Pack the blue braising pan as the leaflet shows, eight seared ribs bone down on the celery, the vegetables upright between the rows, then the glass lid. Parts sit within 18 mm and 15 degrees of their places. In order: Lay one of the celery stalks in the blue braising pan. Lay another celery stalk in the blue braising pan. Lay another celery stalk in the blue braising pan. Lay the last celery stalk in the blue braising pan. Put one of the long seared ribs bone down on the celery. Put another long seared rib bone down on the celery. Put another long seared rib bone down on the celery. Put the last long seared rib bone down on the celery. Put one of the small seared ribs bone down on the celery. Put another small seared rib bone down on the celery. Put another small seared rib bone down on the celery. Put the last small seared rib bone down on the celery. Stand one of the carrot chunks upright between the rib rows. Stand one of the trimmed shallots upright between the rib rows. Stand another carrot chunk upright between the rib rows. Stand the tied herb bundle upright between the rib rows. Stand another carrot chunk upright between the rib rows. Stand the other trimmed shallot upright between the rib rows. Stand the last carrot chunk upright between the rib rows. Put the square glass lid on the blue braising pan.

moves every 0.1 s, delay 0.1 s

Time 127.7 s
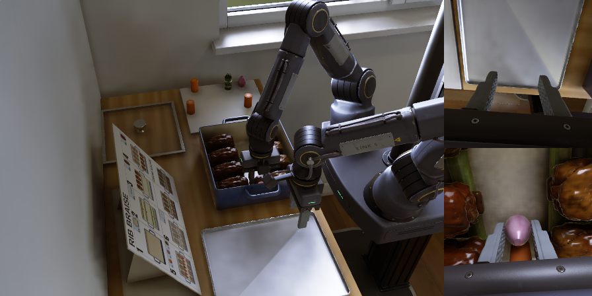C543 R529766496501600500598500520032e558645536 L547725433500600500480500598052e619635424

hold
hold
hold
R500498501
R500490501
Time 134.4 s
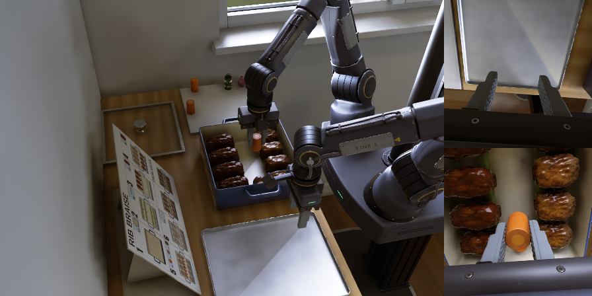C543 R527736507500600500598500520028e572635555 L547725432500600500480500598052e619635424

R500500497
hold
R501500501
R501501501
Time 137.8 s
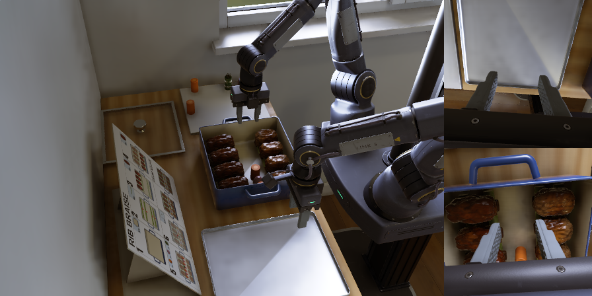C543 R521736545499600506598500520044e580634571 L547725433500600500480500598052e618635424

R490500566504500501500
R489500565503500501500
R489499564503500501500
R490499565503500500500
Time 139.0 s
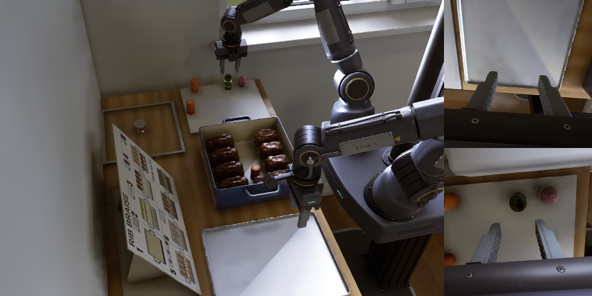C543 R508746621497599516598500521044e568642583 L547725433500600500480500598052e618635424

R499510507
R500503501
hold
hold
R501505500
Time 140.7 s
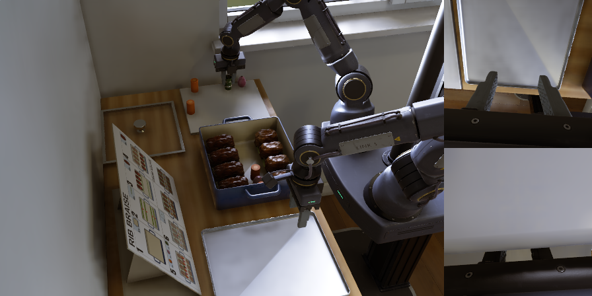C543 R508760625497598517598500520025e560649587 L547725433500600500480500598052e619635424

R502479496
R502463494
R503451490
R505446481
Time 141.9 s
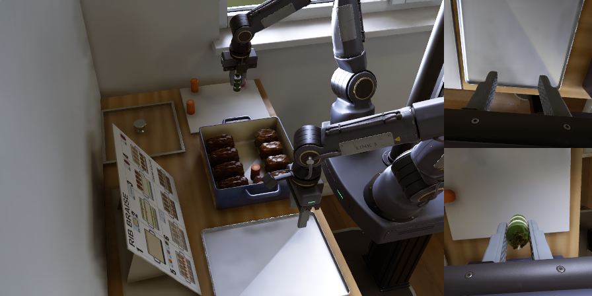C543 R516731576496598518598500520025e584634577 L547725433500600500480500598052e618635424

R512500436
R512500434
R511500436
R511500436
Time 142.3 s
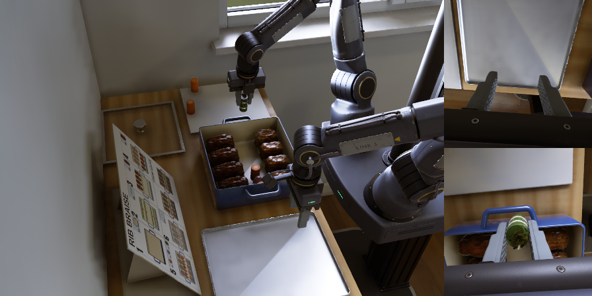C543 R520731548496598518598500520025e581633571 L547725433500600500480500598052e618635424

R511501435
R511504439
R510508445
R508508461
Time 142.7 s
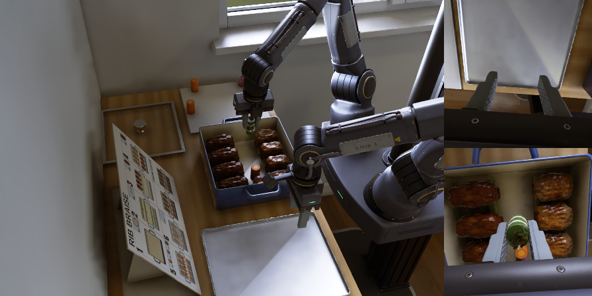C543 R524733522497598518598500520025e574634558 L547725433500600500480500598052e619635424

R505507475
R503504489
R501501497
hold
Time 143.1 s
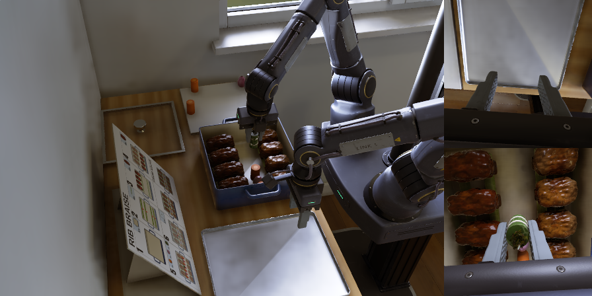C543 R525736515496598517598500520025e572635553 L547725433500600500480500598052e619635424

hold
hold
hold
R501499502
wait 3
R500509501
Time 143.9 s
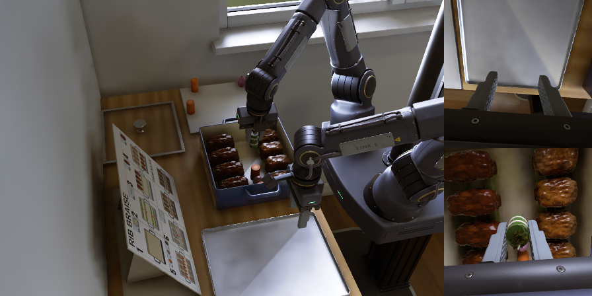C543 R525735516496598517598500520025e572635554 L547725433500600500480500598052e619635424

R500519501
R501531501
R501538501
R501542501e478513484
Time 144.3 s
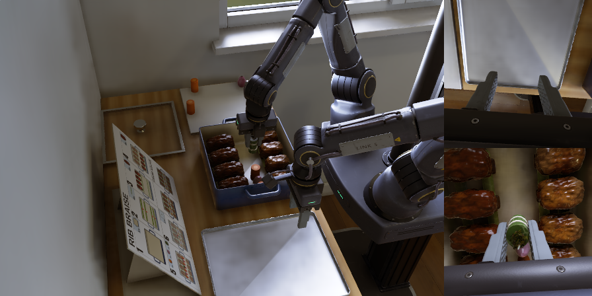C543 R525746516497598518598500520025e567638548 L547725433500600500480500598052e619635424

R501538501
R501529500
R501519501500500500510
R502509501500500500506
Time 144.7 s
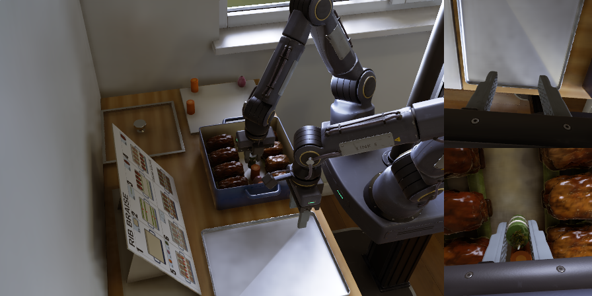C543 R525760516497598517598500520025e560643543 L547725433500600500480500598052e619635424

hold
R501500500
hold
hold
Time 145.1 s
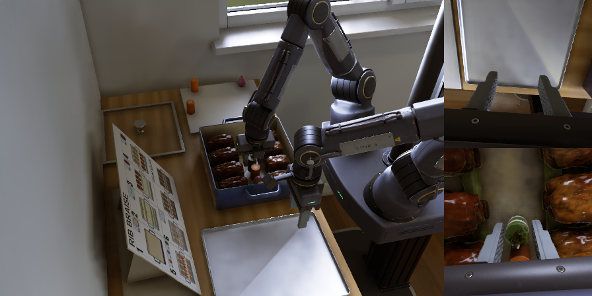C543 R525762516497598518598500520031e559643542 L547725433500600500480500598052e619635424

R500497501
R501490501
R501479500
R501463500499500500500
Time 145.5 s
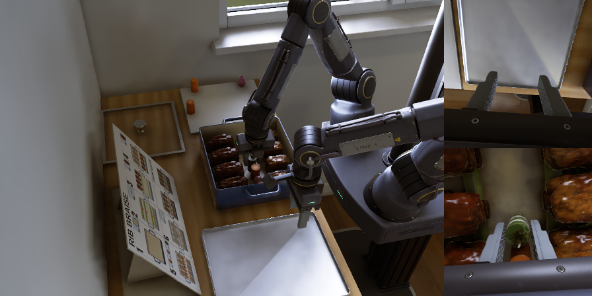C543 R525759516497598518598500520031e562641544 L547725433500600500480500598052e619635424

R499451503
R491450514498500500500
R481456526497500499514
R471474540497500499500
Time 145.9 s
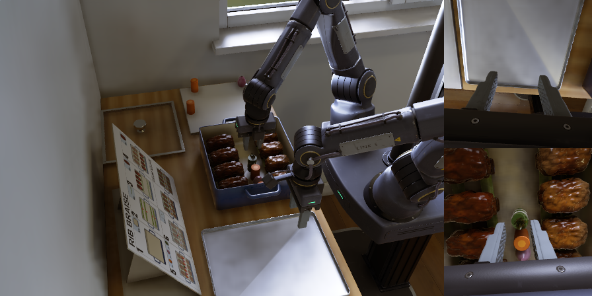C543 R522740519497599515598500520031e571636557 L547725433500600500480500598052e619635424

R465491550497500499500
R462500554497500499500
R461500554497500500500
R462500554497500500500
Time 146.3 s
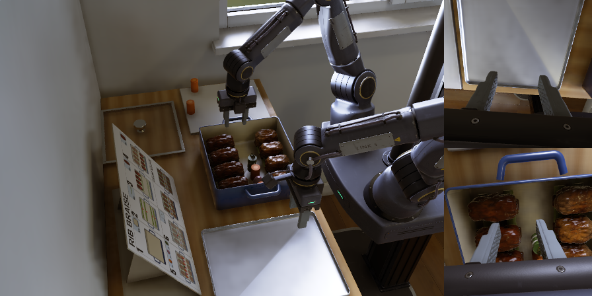C543 R507736540498599510598500520045e568638565 L547725433500600500480500598052e619635424

R462499553497500500500
R462499553497500500500
R462501554497500500500
R463505552497500499500e473522516
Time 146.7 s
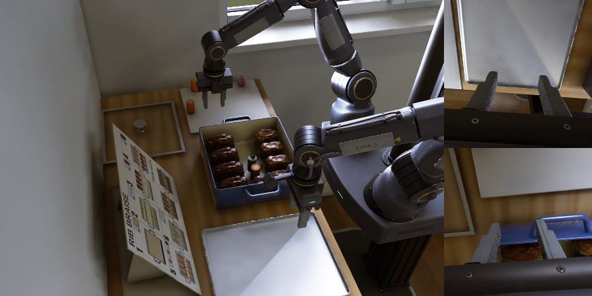C543 R491736563499600505598500520045e560644571 L547725433500600500480500598052e619635424

R465511549498500500500e470527517
R470524542498500500500
R477534531498500500500
R485531520
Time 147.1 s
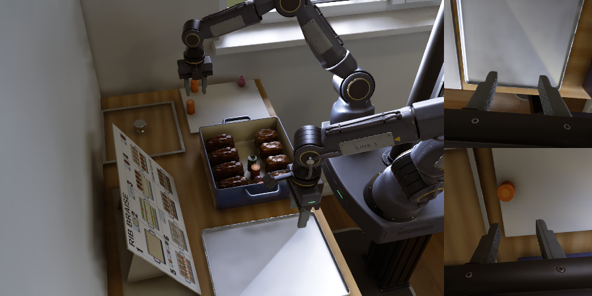C543 R477744583501600501598499520045e547656578 L547725433500600500480500598052e619635424

R492522512
R497510505500500501500
hold
hold
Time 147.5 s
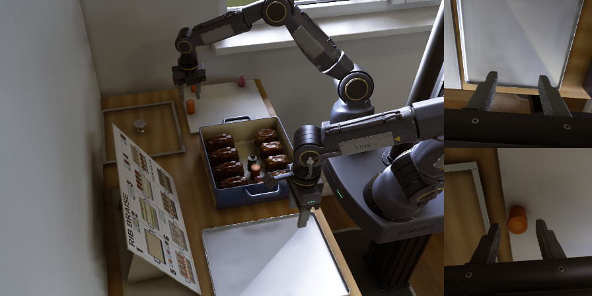C543 R473752587501600500598499520045e544660579 L547725433500600500480500598052e619635424

R501499499
hold
hold
R501499499
R501499498
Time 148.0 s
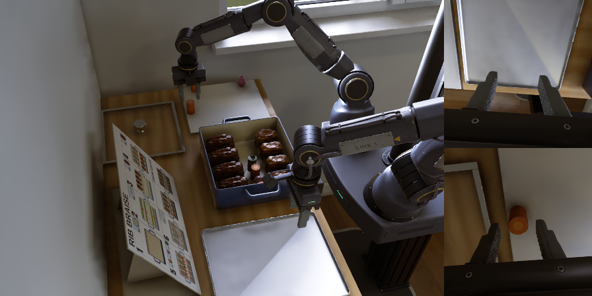C543 R473752587500600500598500520045e544660579 L547725433500600500480500598052e619635424

hold
hold
hold
R502509499
R502518499
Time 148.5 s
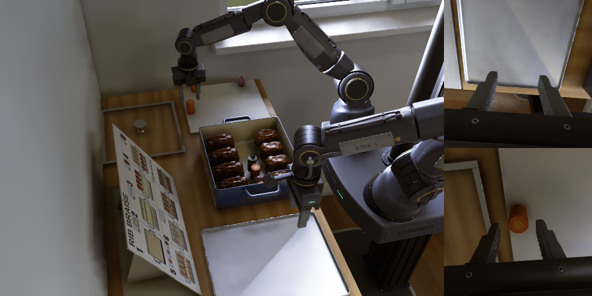C543 R473752587500600500598500520045e544660579 L547725433500600500480500598052e619635424

R502522499
R501520500500500500478
R501512500
hold
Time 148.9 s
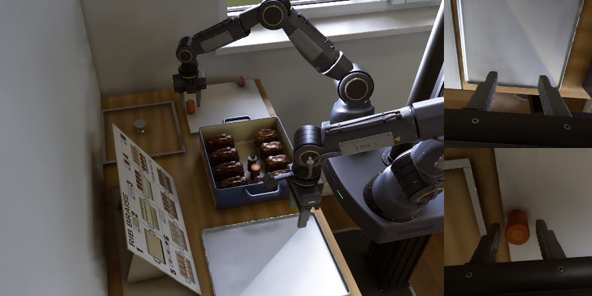C543 R473761586501600500598499520045e541664579 L547725433500600500480500598052e619635424

hold
hold
hold
hold
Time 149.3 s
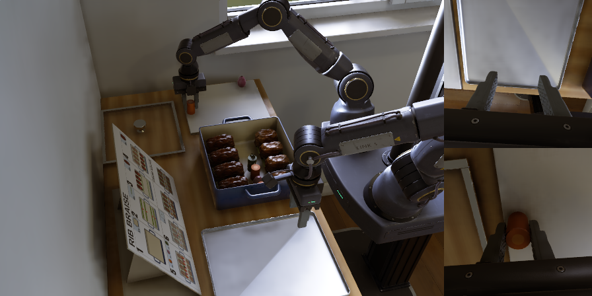C543 R473761586500600500598500520028e541664579 L547725433500600500480500598052e619635424

hold
R501498500
R501490500
R501479500
R501462500
R502448498
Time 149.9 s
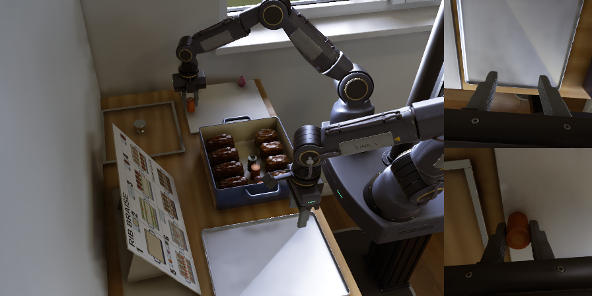C543 R473756587500600500598500520028e544660578 L547725433500600500480500598052e619635424

R509443490
R518448480
R529468466
R538487454
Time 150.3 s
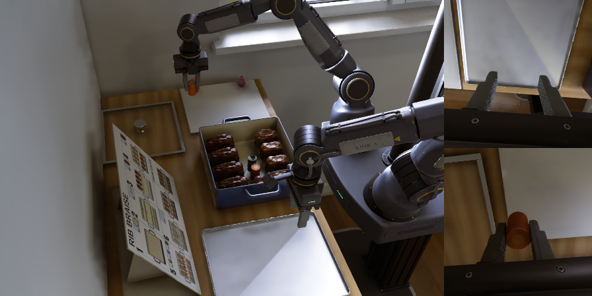C543 R478734581500600500598500520028e555648575 L547725433500600500480500598052e619635424

R543499449
R544499447
R544499447
R543499448
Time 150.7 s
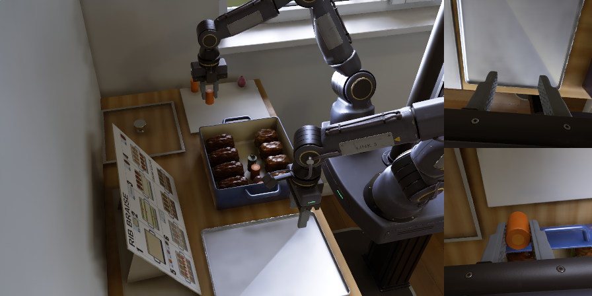C543 R495732559500600501598500520028e567639571 L547725433500600500480500598052e619635424

R543500448
R542500450
R540504453
R537508457e504497494
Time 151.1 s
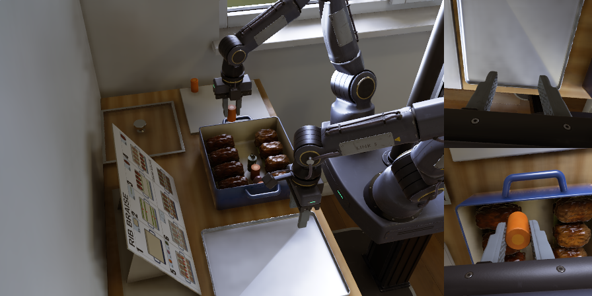C543 R513733537500600501598500520028e574635568 L547725433500600500480500598052e619635424

R527509468
R518507480
R509504490
hold
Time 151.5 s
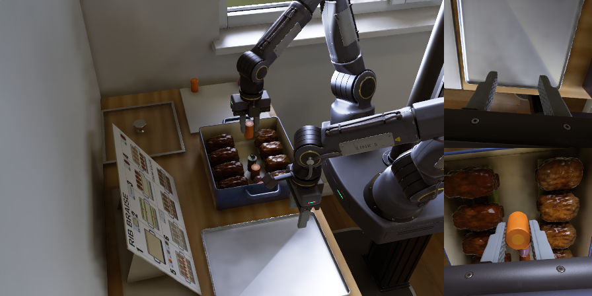C543 R523737524500600501598500520028e574635566 L547725433500600500480500598052e618635424

hold
hold
hold
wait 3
R501508501
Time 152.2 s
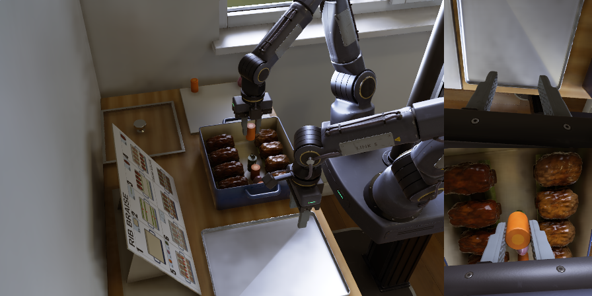C543 R523737524500600500598500520028e574635566 L547725433500600500480500598052e619635424

R501519501
R500531500
R501539500
R501541501
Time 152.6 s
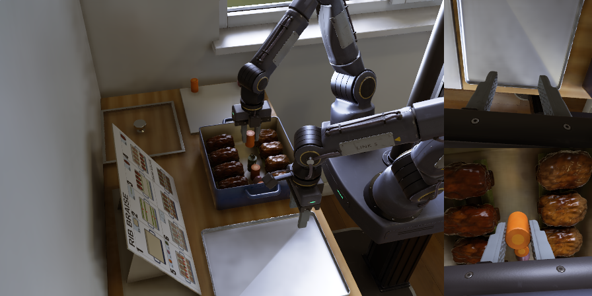C543 R523749524501600501598499520028e567638562 L547725433500600500480500598052e619635424

R501538501
R501529500
R502520500499500501510
R501509501499500501506
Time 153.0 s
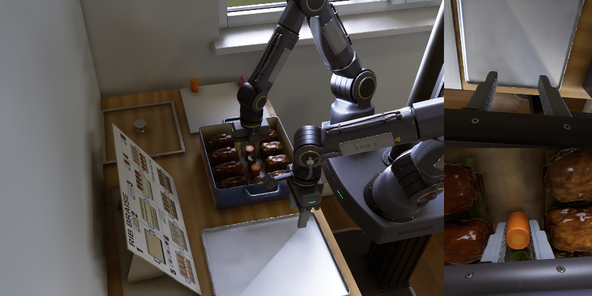C543 R523762524500600500598500520028e560642556 L547725433500600500480500598052e619635424

hold
hold
hold
hold
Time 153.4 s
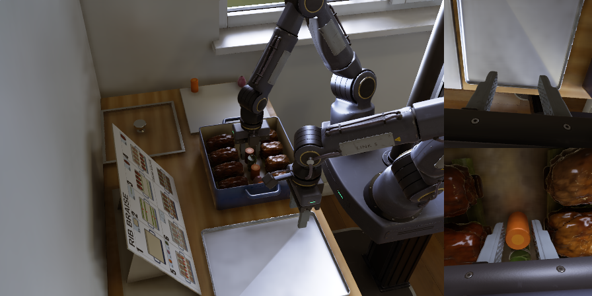C543 R523763524500600500598500520034e559642556 L547725433500600500480500598052e619635424

R501498500
R501490500
R501479500
R501463500501499500500
R500450503
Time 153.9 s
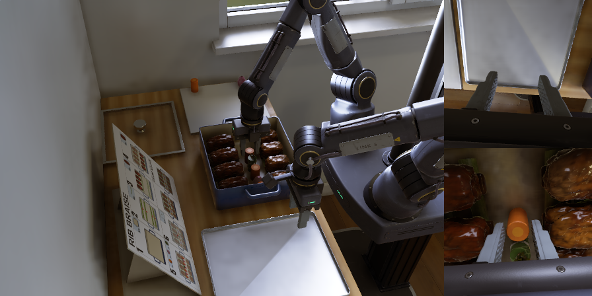C543 R523754524500600500598500520034e565639560 L547725433500600500480500598052e619635424

R500447515502500500500
R500453531502500500516
R500471549503500500500
R499490562503500501500
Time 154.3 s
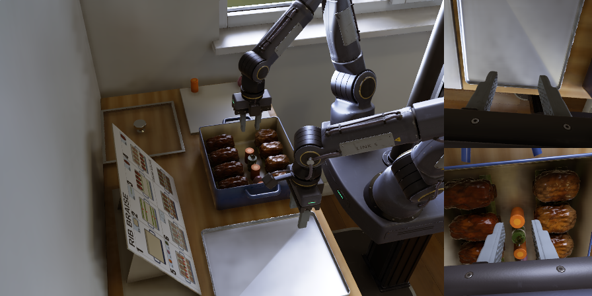C543 R523736536499600503598500521034e579634570 L547725433500600500480500598052e618635424

R499500567503500501500
R500500568503500500500
R500500568504500500500
R499500566504500501500
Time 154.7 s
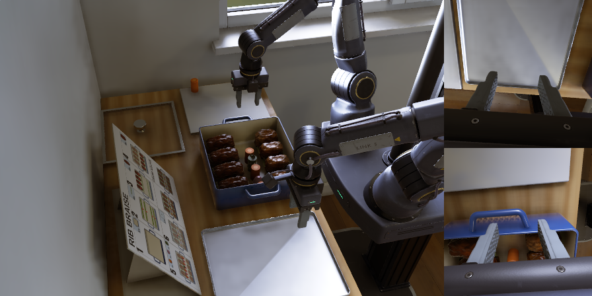C543 R523736565499600507598500521050e586634578 L547725433500600500480500598052e618635424

R499500566504500501500
R499499568504500501500
R499499568504501501500
R499500568503501501500
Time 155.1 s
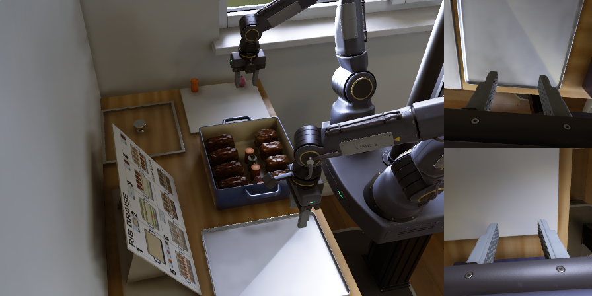C543 R522736594497599512598500520050e589634581 L547725433500600500480500598052e618635424

R499506565503500500500
R499514561503500500500
R499527552503500501500
R500537539503500501500
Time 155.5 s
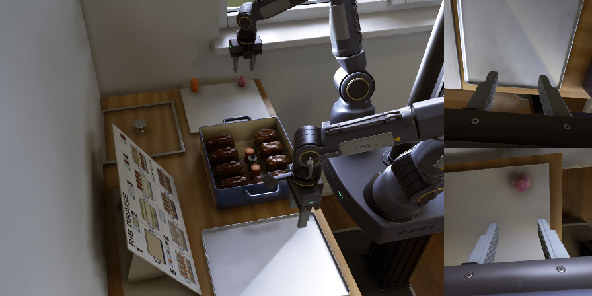C543 R521742620497599515598500520050e580637584 L547725433500600500480500598052e618635424

R501533524
R501523513
R501511506
R500503501
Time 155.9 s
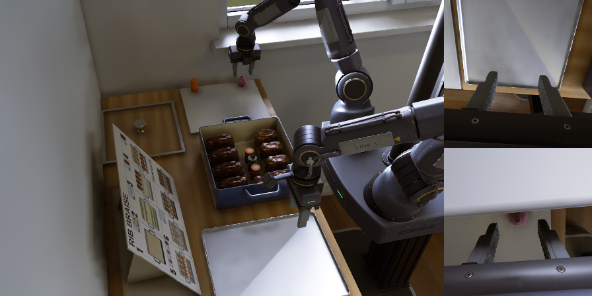C543 R522753627497599517598499520050e572642586 L547725433500600500480500598052e619635424

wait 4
R501499499
hold
R501499499
hold
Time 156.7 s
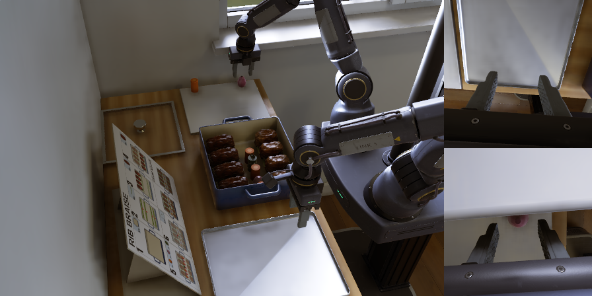C543 R521753627497599517598500520050e572642586 L547725433500600500480500598052e618635424

hold
R501510501
R501521503
R501526504
R501522504500500501478
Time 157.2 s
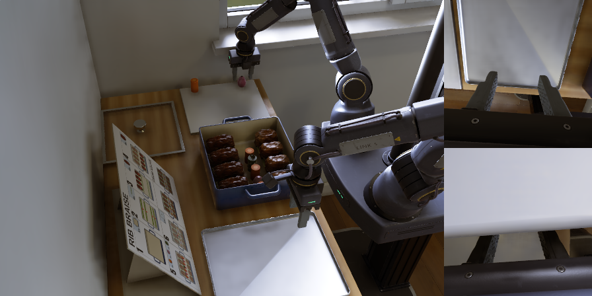C543 R521761628497599517598500520050e567645588 L547725433500600500480500598052e618635424

R501512502
R501504500
hold
hold
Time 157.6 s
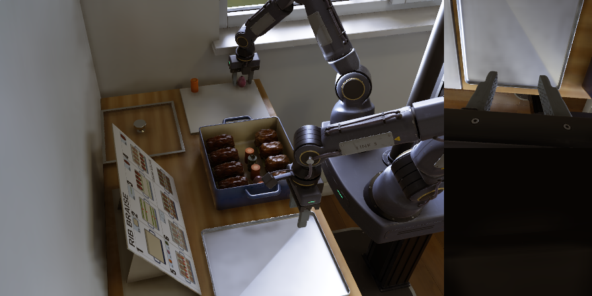C543 R521764628496599517598500520038e565647589 L547725433500600500480500598052e619635424

R501499500
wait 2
R501498500501500500495
R501490498
R502480496500500500500
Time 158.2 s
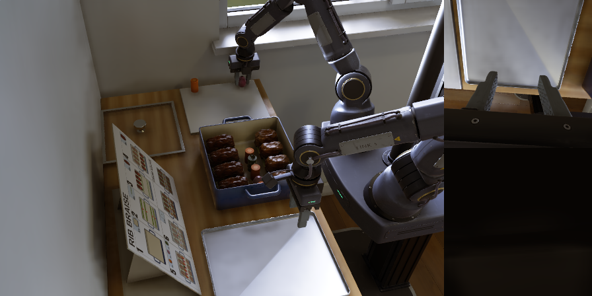C543 R521764628496598517598500520032e566646588 L547725433500600500480500598052e618635424

R503464494
R503451490
R502444482
R503449472
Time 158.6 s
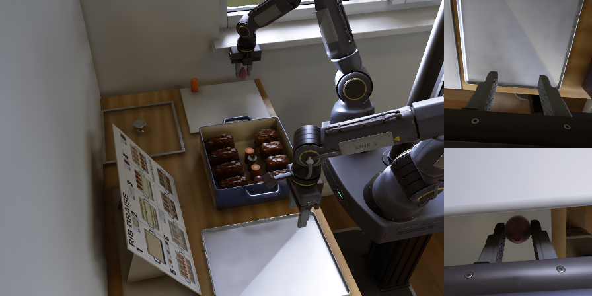C543 R522744624496598517598501520032e579638584 L547725433500600500480500598052e618635424

R502467456
R501486443
R500497435
R501499434
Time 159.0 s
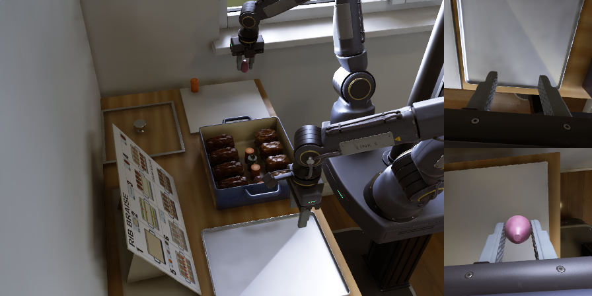C543 R522735602496598518598500520032e589634581 L547725433500600500480500598052e618635424

R501499434
R501499434
R501500436
R501500435
